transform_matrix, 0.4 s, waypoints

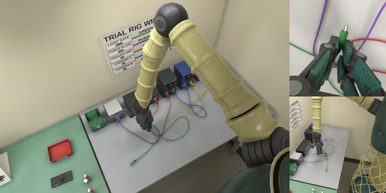R 571 -389 83, -7 1 -100, -13 -99 0, 11. Base. Camera 300 115 1264, 25 -49 -83, -93 -35 -7
matrix: 0.989 -0.131 -0.072 0.571 -0.131 -0.991 0.010 -0.389 -0.073 0.000 -0.997 0.083; gripper: 0.011
base: 0.000 0.000 0.000

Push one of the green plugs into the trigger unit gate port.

matrix: 0.837 -0.544 -0.058 0.593 -0.543 -0.839 0.038 -0.465 -0.070 0.000 -0.998 0.075; gripper: 0.000
